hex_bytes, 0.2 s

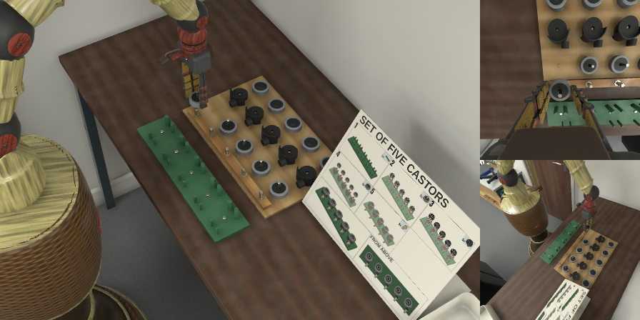R -124 1395 1388, 0 100 1, 52 0 -85, 48. Base. Camera 1491, 0 77 64, 100 1 0

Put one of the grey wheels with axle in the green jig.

59C7FF7E3800800800B50800800800
